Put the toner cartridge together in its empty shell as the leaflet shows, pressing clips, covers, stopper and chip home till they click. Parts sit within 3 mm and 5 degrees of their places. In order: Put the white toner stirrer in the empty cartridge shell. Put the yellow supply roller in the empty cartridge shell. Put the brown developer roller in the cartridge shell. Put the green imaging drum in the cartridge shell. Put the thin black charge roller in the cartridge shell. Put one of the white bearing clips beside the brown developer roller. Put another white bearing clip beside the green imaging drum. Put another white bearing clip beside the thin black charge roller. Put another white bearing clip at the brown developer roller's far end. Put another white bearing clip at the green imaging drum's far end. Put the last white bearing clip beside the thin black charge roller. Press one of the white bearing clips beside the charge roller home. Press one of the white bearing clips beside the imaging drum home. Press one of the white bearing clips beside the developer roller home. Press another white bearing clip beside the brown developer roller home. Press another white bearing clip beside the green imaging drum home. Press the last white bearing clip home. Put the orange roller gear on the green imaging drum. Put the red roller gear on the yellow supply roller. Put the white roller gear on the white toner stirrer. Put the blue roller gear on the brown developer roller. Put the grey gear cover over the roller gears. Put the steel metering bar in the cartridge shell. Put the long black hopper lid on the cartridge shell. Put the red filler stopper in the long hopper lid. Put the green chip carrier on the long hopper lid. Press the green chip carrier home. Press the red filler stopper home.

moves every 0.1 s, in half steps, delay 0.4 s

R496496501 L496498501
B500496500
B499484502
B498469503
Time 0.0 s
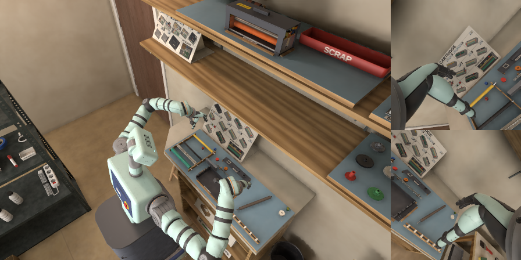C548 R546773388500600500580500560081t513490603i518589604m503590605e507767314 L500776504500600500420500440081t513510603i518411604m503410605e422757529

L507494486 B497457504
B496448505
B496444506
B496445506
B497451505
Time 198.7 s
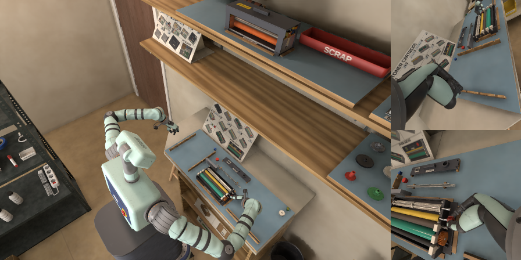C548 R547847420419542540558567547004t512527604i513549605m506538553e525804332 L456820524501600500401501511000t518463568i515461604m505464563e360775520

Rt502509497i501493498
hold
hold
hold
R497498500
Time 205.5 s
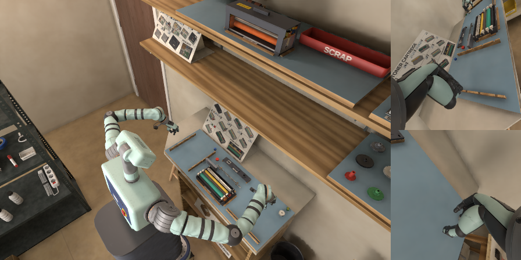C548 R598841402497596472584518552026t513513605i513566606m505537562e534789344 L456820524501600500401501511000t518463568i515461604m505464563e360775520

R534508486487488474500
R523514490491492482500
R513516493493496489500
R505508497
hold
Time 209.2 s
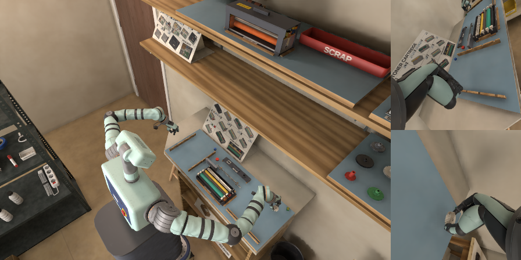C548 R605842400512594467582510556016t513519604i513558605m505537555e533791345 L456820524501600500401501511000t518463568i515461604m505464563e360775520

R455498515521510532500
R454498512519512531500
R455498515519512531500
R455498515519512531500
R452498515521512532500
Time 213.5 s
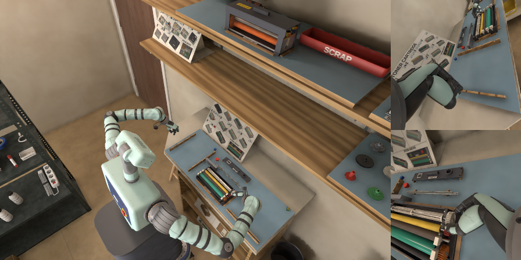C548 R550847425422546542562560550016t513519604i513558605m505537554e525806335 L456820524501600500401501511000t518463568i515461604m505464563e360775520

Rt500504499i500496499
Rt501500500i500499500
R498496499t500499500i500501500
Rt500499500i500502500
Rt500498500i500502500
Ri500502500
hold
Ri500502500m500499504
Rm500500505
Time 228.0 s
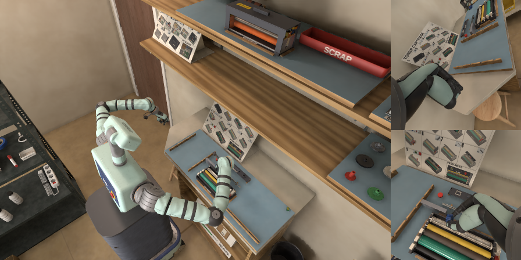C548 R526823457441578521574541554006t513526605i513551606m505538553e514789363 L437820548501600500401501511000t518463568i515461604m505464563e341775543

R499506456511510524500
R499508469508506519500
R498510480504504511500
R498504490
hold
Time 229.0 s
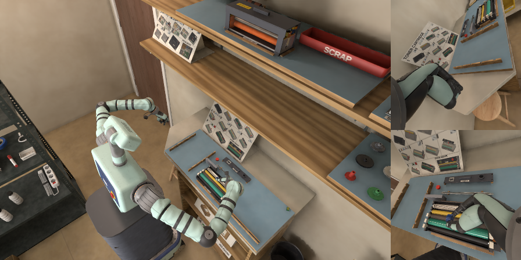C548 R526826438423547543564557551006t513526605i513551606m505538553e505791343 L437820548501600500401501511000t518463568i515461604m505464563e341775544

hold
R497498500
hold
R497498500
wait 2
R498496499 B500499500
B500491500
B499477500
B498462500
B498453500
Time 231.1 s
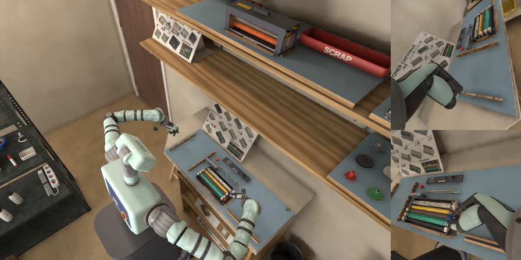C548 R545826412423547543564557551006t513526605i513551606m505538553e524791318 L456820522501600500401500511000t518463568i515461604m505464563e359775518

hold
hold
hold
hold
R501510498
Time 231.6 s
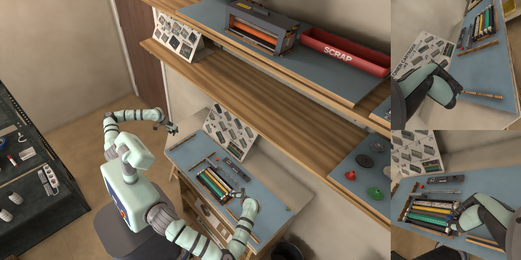C548 R544826413423547543564557551006t513526605i513551606m505538553e523791318 L455820522501600500401501511000t518463568i515461604m505464563e359775518

R501526498 L501496496
R502544501 L506500489497496497500
R505560504 L512504482492492494500
R502564504 L522510469488486490500
R499560504 L531516458483482486500
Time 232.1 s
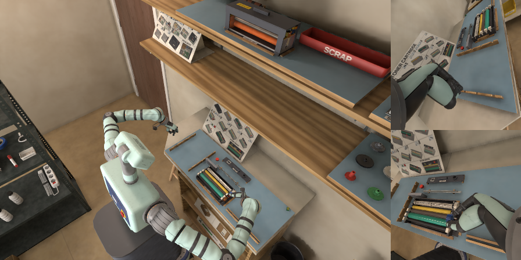C548 R544827413423547543564557551006t513526605i513551606m505538553e523792318 L455820523501600500401501511000t518463568i515461604m505464563e359775519

R496546505 L539518452480478484500
R496528505 L543520447478476482500
R496512502 L542522444478476482500
L542522444479474481500
L542520444479474481500
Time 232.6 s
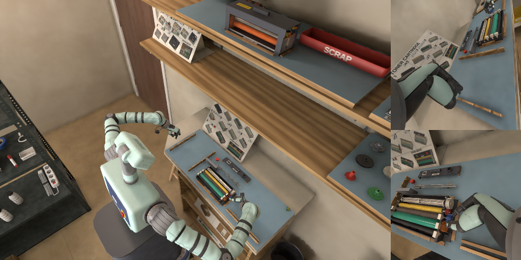C548 R545842414423547543564558551006t513526605i513551606m505538553e522801322 L461823516508599491400508501000t518463568i515461604m505464563e361779519

L542520441478476482500
L542522441478476482500
L543522443478474480500
L542522444478474480500
L542522444478474482500
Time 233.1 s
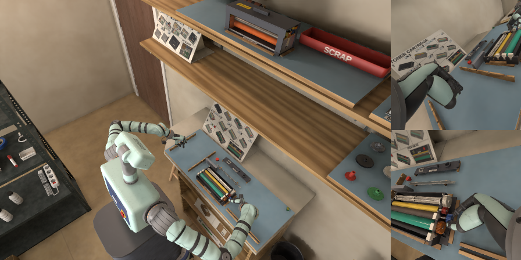C548 R545847415423547543564557551006t513526605i513551606m505538553e521803323 L473829501528593476406522475000t518463568i515461604m505464563e366795517

L542522444478474482500
L543524443479474481500
L542530441479476481500
L541534443480478484500
L533540452486482489500
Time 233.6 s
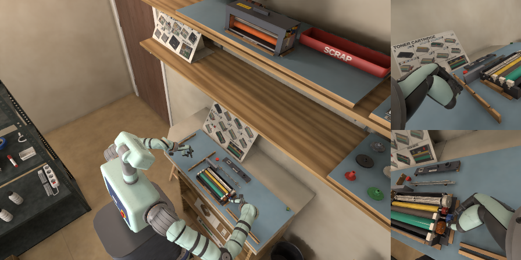C548 R545847415423547543564557551006t513526605i513551606m505538553e521803323 L486835485549580466419528448000t518463568i515461604m505464563e374823503

L524540463491488492500
L517526475495494496500
L510508485
L503502493
hold
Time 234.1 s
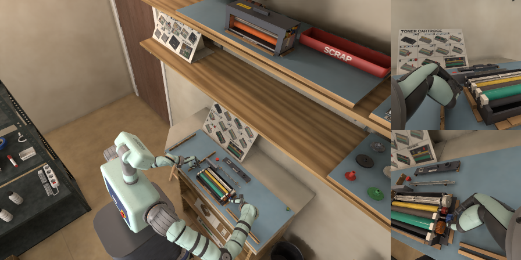C548 R545847415423547543564557551006t513526605i513551606m505538553e521803323 L499844470568565464436527428000t518463568i515461604m505464563e383843474

hold
Li499498501
hold
hold
Li499498501
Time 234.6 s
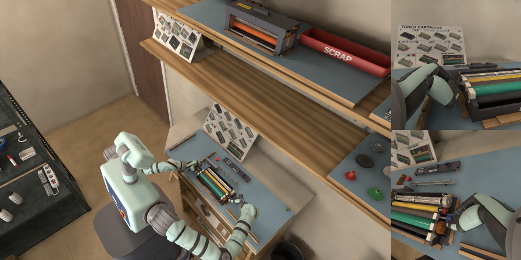C548 R545847415423547543564557551006t513526605i513551606m505538553e521803323 L502847467570563465439526425000t518463568i515461604m505464563e385845468

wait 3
R497496500504500495500
R497498500506500492500 Li499497501
R497498500508500491500
R496498502510500490500
R495498503508500493500
R495498503503500497500
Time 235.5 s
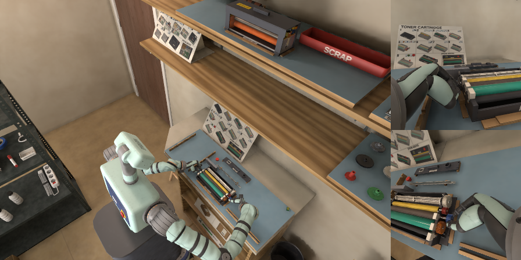C548 R545847415424548544565556552006t513526605i513551606m505538553e521804323 L502847467570563465439526425000t518463568i515461604m505464563e385845468

R493498505
R493498505 Li499497501
hold
hold
hold
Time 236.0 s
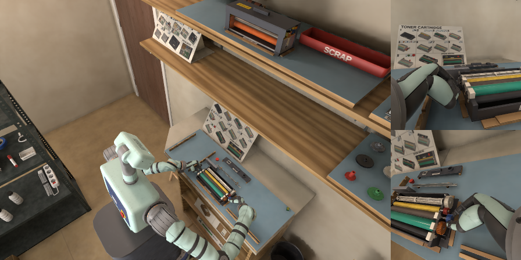C548 R544847416427550547568548555006t513526605i513551606m505538553e519806321 L501847467570563465439527425000t518463568i514460605m505464563e385845468

hold
hold
R497496503
R495496506t502509497i501493498
R495498503
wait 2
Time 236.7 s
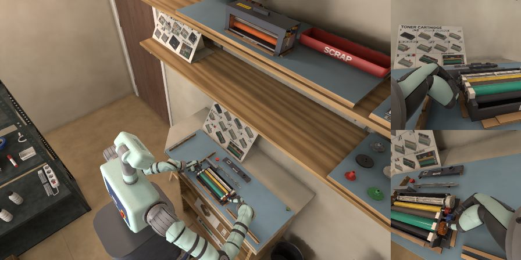C548 R544847416427550547568548555006t513526605i513551606m505538553e519806321 L501847467570563465439527425000t518463568i514460605m505464563e385845468

hold
hold
Rt501504499i500496499
Rt500500501i500499500
Rt500499500i500501500
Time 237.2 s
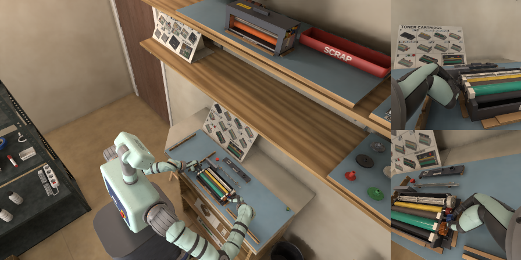C548 R543847417427550547568548555006t512527604i513551606m505538553e519806321 L501847467570563465439527425000t518463568i514460605m505464563e385845468

Rt501498500i500502500
Rt501498500i500502500
Rt501497500i500503500
Rt501497500
Rt502496500
hold
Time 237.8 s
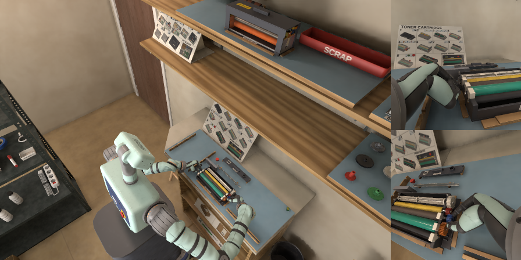C548 R543847417427550547568548555008t511525604i513553606m505538553e519806322 L502847467570563465439527425000t518463568i514460605m505464563e385845468

hold
R499496502t502497500
R500492503 Li499496501
R502490501 L497498500
R503490497 L494496508
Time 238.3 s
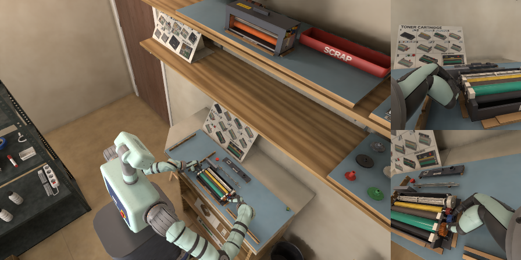C548 R543847417427550547568548555011t511523604i513556606m505538553e519806322 L502847467570563465439527425000t518463568i514460605m505464563e385845468

R505490491t501500501i500501500m500500502 L489494514i500498500
R506492487t500502501m500498503 L487494513i500501500
R499494482m500497504 L488496508
R483494479i500500499m500500504 L493496505
R478494482m500500504
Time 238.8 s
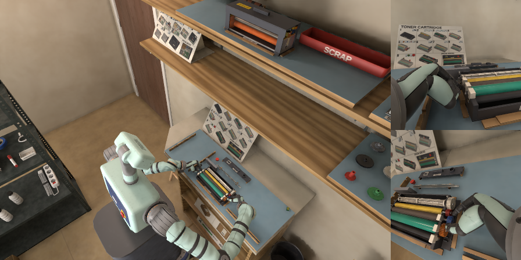C548 R544846417427550547568548555014t513520604i513556606m505538553e520805322 L501847467570563465439526426000t518463568i514459605m505464563e384845468

Rm500500503
Rm500499503
Rm500500502
R497496500
Rm500501501
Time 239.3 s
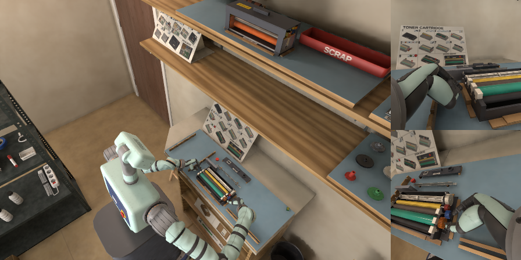C548 R543845412427550547568548555012t513522605i513557605m506536558e518803317 L500847469570563465439526426000t518463568i514460605m505464563e383845470

Rm500501501
hold
hold
hold
hold
L496498502
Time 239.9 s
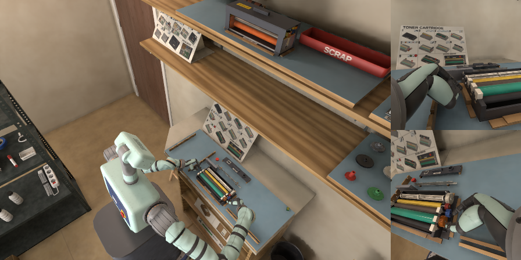C548 R542845412427550547568548555012t513522605i513557605m506536562e518803317 L500847469569563465439526426000t518463568i514460605m505464563e383845470

L495498503
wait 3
R496496502
R495496503
R492496507
R492496507
R492496507
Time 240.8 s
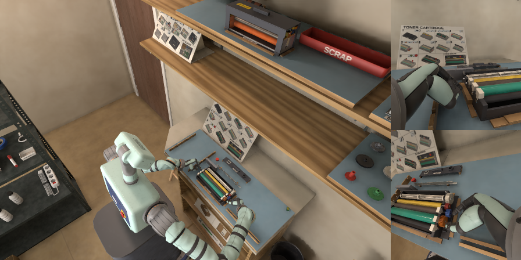C548 R542845412427550547568548555012t513522605i513557605m506536562e518803317 L499847470569563465439526426000t518463568i514460605m505464563e382844470

R492498507
R492498507
R492496507
R493496505
R495496503
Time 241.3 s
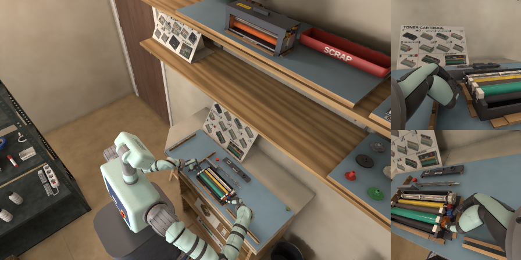C548 R541845414427550547568548555012t513522605i513557605m506536562e518803317 L499847470569563465439526426000t518463568i514460605m505464563e382844470

Ri500499501
hold
hold
hold
hold
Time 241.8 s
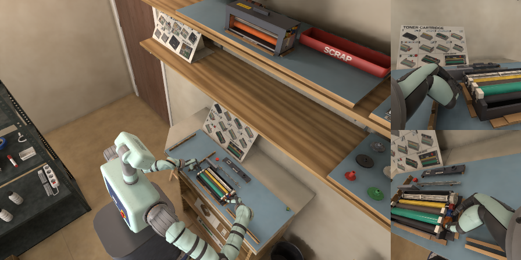C548 R540845415427550547568548555012t513522605i513557605m506536562e518804318 L499847469569563465439526426000t518463568i514460605m505464563e382844470

R503488493 L496482502
R510476485 L495464503
R507448488498502499500 L495440503
R503422497498506499500 L495420503503502500500
R501414506495514496500 L490404512506508502500e530478555
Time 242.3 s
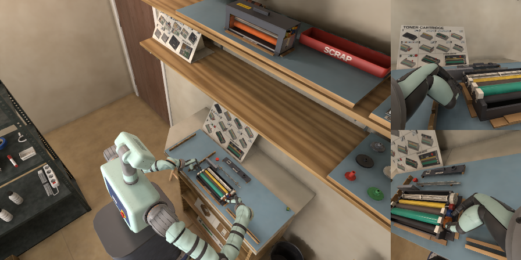C548 R541845415427550547568548555012t513522605i513556606m506537562e518804318 L499847470569563465439526426000t518463568i514460605m505464563e382844470

R504420511492524491500 L486402524509512508500e530462581
R507446513489530488500 L480424538515518510500
R507472516489532488500 L475450544518526512500
R506488515488532490500 L472474547522528515500
R506494515486532489500e512494514 L471488549522526515500
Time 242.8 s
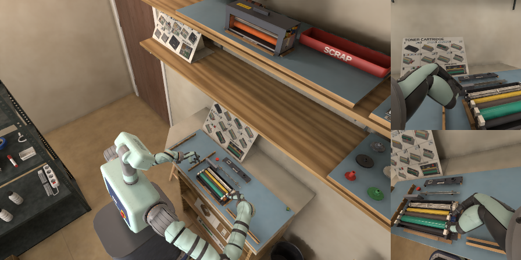C548 R543828413432553551574548547012t513522605i513556606m506537562e521793314 L498827472567565465435528429000t518463568i514460605m505464563e387842477

R506496515487534487500 L471494549520526513500
R507496516489534488500 L471494549520528513500
R507494516489534488500 L472494547522528515500
R507494516487534487500 L472496547522526515500
R507496516487534487500 L472494547520526513500
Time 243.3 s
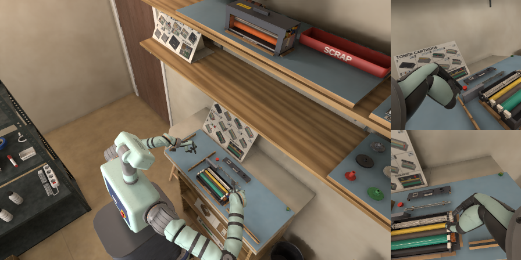C548 R546824418456566561589543517011t513522605i513556606m506537562e523783315 L491819484550579465418530451000t518463568i514460605m505464563e385826501

R507496516489534488500 L472494547520526513500
R506496518489534488500 L472496547522526515500
R505496517486532489500 L472496544522526515500
R506496515488528490500e514522560 L476496540518524512500
R503494518490524490500e490588567 L478496534516520513500
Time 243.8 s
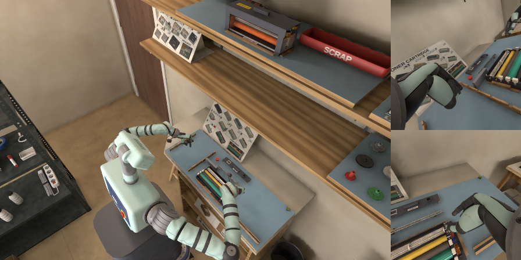C548 R550823423484577562593533483011t513522605i513556606m506537562e528785324 L483818498530591472405525480000t518463568i514460605m505464563e378807514

R505494519492526488500e443682600 L478496534517520511500
R510498513490532490500e398706636 L474496538518522512500
R511506509488536490500e390650643 L475498541520524513500
R506508512486536489500e410582625 L477500538518524512500
R503506515484534487500e437538598 L479502532515518510500
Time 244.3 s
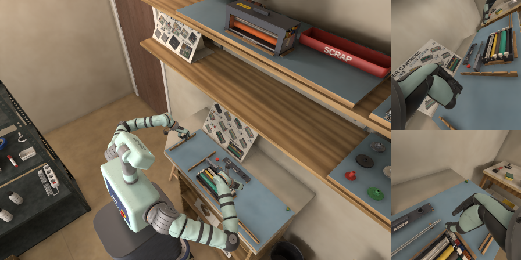C548 R553822428508583555588520457011t513522605i513556606m506537562e531795339 L476818509514598484401515505000t518463568i514460605m505464563e376797519

R504504514487532487500e456514575 L485504519511512509500
R504506511490526490500e470504553 L491506508506508505500
R502510507492516494500e483500530
R503508503495510496500e493500512 L500498497502500501500
R501502498
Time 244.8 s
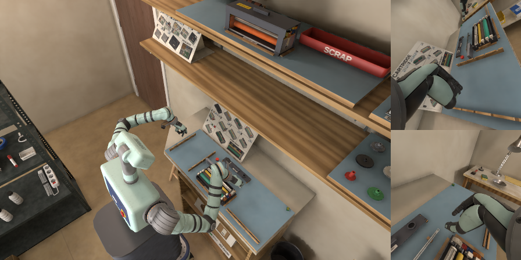C548 R556823431531587539571506430011t513522605i513556606m506537562e507828372 L470819520502600498403502526000t518463568i514460605m505464563e376791520

R500500497
hold
hold
hold
hold
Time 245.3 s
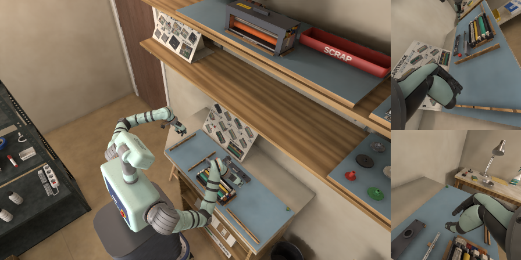C548 R557825433539587531563500422011t513522605i513556606m506537562e502829380 L469820521500600500404500528000t518463568i514460605m505464563e377791520

L501496496
R502498494 L502496494
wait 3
Rt500499500i500502500m500500501
Rt499490501i500514500m499502508
Rt499470499i500529497m498517527
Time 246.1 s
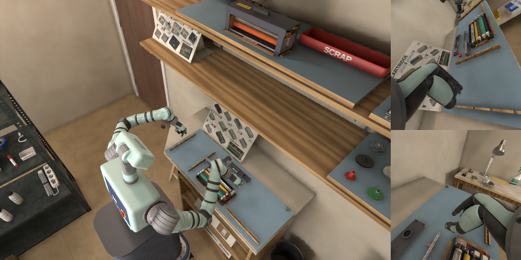C548 R558825432539587531563500422011t513522605i513556606m506537562e503829380 L469820521500600500404500528000t518463568i514460605m505464563e377791520

Rt499457491i501545487m496549533
Rt499459486i503540485m498569520
Rt500471484m499555504
Rt501485489i504512492m501529494
Rm501512495
hold
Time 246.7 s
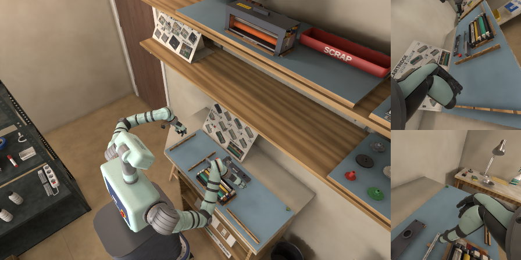C548 R558825432539587531563500422075t512490603i513591600m503564595e503829380 L469820521500600500404500528000t518463568i514460605m505464563e377791520

B500502500
B500510500
B501522500
B502535500
B502546500
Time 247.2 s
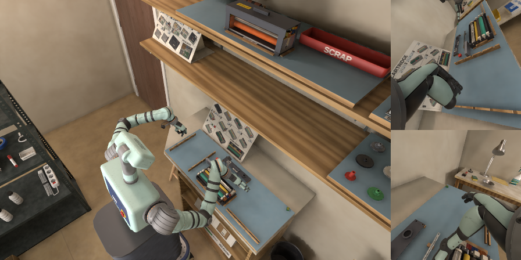C548 R558825433539587531563500422081t513469589i517610589m503610591e503829380 L469820521500600500404500528000t518463568i514460605m505464563e377791520

B502554500
B502560500
B502563500
B502561500
B502557500
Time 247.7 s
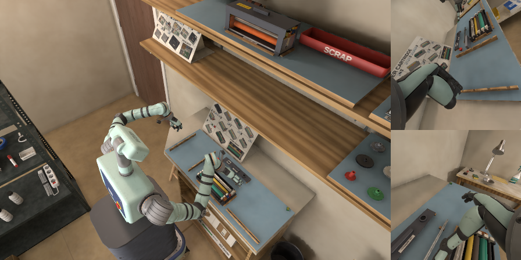C548 R548826446539587531563500422081t513469589i518610589m503610591e494829392 L459820535500600500404500528000t518463568i514460605m505464563e368791532

B502550500
B501541501
B501530501
B501517500
hold
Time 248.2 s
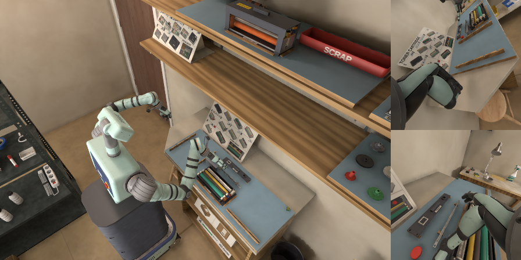C548 R527825473539587531563499422081t513469589i518610589m503610591e474829417 L439821562500600500404500528000t518463568i514460605m505464563e349791558

hold
hold
hold
hold
hold
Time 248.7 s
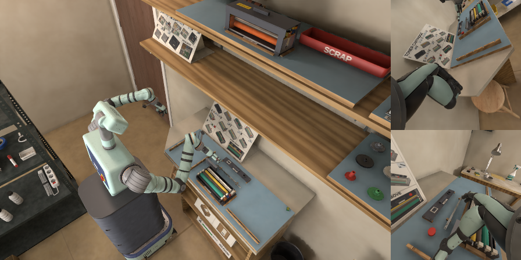C548 R521825482539587531563500422081t513469589i518610589m503610591e466829428 L433820570500600500404500528000t518463568i514460605m505464563e341791569

hold
hold
R498512493t500502502i500498502m500498502
R495528493t500505504i500495504m500495504e490512487
R492544491e483520483
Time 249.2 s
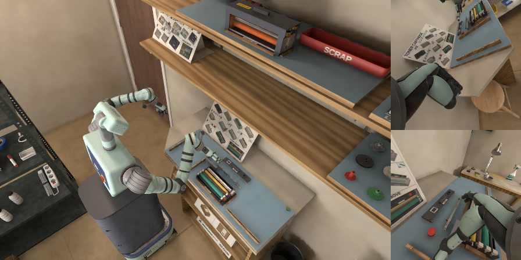C548 R521825482539587531563500422081t513469589i518610589m503610591e466829429 L433820570500600500404500528000t518463568i514460605m505464563e340791569

R491552492t500504503i500496503m500495503e482522478
R493544492t500502502i500497503m500497502e485516480
R496530492502500501500e490510487
R498514496t500501501i500501500m500501500
Ri500499501m500499501
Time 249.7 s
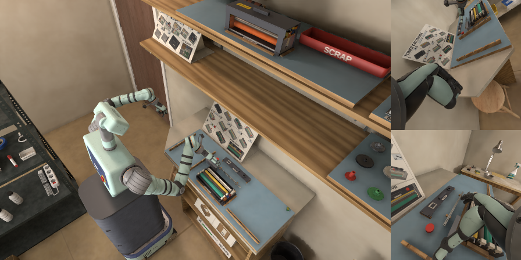C548 R520833481539587531563500422081t513473592i517606593m503606595e464832426 L433820570500600500404500528000t518463568i514460605m505464563e341791569

Rm500500501
Rt500501500i500497501
Ri500499500
hold
Rt500499500i500501500
hold
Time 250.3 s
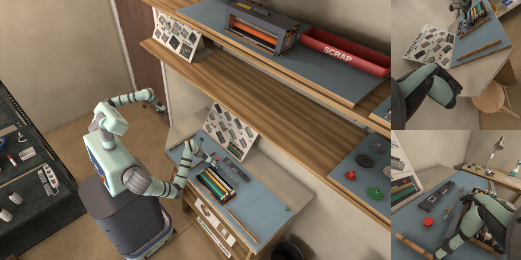C548 R520839480538587532563500422081t513475595i517603595m503604597e461835423 L433820570500600500404500528000t518463568i514460605m505464563e341791569

hold
Rt500501500
Rt500501500
R498496499
Rt499500500
hold
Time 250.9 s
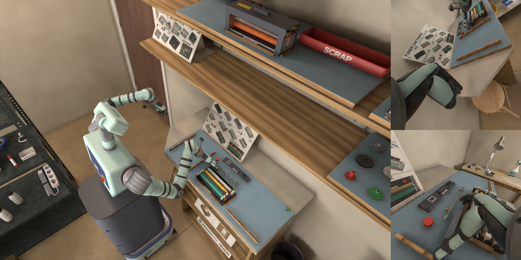C548 R519839480538587532563500422081t513475595i517603596m503604597e461834423 L433820570500600500404500528000t518463568i514460605m505464563e341791569

Rt500499500
hold
R500502497
R500512497
R498518499e494504498
R498520499e490506500
R498520499500502497500
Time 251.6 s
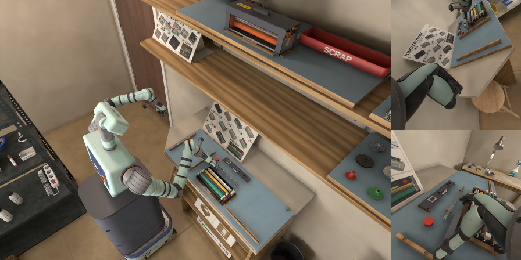C548 R519839480538587532563501422081t513475595i517603596m503604597e461834423 L433820570500600500404500528000t518463568i514460605m505464563e341791569

R498518499
R500512497500500500500
hold
hold
hold
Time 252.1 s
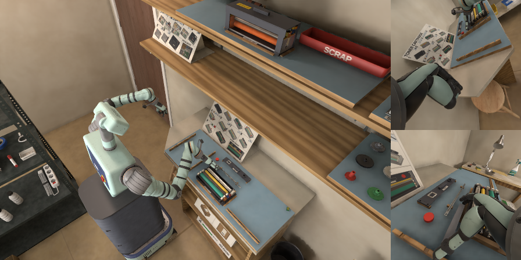C548 R519845481540586531562500422081t513475595i517603596m503604597e460836422 L433820570500600500404500528000t518463568i514460605m505464563e341791569

Rt500505503i500495504m500494504
hold
Ri500494504m500494504
Rt500500501i500492504m500494503
Rt500497498i500497501m500494503
Rm500494503
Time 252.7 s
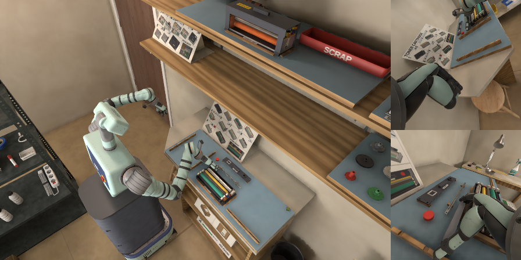C548 R519846480539586531562500422081t513477596i517601597m503601599e460836421 L433820570500600500404500528000t518463568i514460605m505464563e341791569

Rm500497501
Rt500508504i500496502m500500499
Rt500515507i500491504m500498500
Rt500518507i500489504m500496500
R500496497m500494501
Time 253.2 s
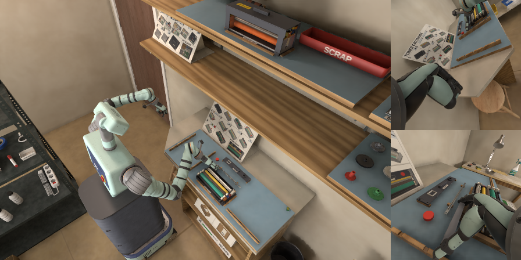C548 R519846480539586531562500422081t513475595i518596600m503594604e460836421 L433820570500600500404500528000t518463568i514460605m505464563e341791569

R500492497i499488504m500493502
R500490497
Rt499511504
Rt499510503i499487504m501492501
hold
hold
